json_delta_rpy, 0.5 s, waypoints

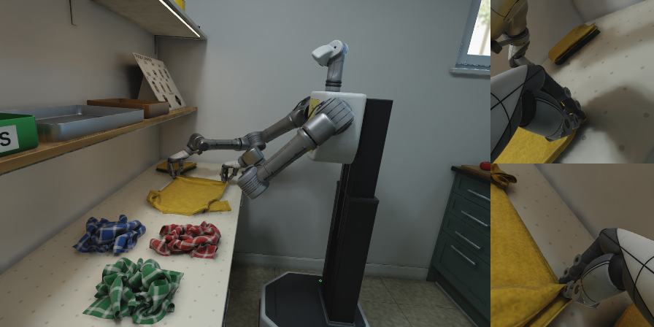R 799 -194 828, 11 2 -99, 86 49 11, 0, tips 17 42 135, 26 54 136, 5 52 136, -11 52 131. L 505 -198 826, 21 -8 -97, -91 34 -23, 0, tips 19 -52 132, 27 -59 136, 6 -57 135, -11 -52 131. Base. Camera 329 1206 1313, 6 -96 -26, -99 -8 7

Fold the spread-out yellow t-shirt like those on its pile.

{"right": {"position": {"x": 0.0, "y": 0.0, "z": -6.0}, "rotation": {"roll": -0.1, "pitch": 0.2, "yaw": 0.0}, "thumb": {"thumb_x": 5.6, "thumb_y": 40.6, "thumb_z": -21.3}, "index": {"index_x": -8.2, "index_y": -22.9, "index_z": -12.3}, "middle": {"middle_x": 0.0, "middle_y": -12.7, "middle_z": -7.3}, "ring": {"ring_x": 0.0, "ring_y": 0.8, "ring_z": -0.1}}, "left": {"position": {"x": 0.0, "y": 0.0, "z": -6.0}, "rotation": {"roll": 0.0, "pitch": 0.0, "yaw": -0.1}, "thumb": {"thumb_x": 3.3, "thumb_y": -28.0, "thumb_z": -17.2}, "index": {"index_x": -7.0, "index_y": 24.0, "index_z": -12.0}, "middle": {"middle_x": -0.5, "middle_y": 11.2, "middle_z": -5.8}, "ring": {"ring_x": 0.0, "ring_y": -0.3, "ring_z": 0.4}}, "base": {"forward": 0.1, "left": 0.0, "turn_left": 0.0}}
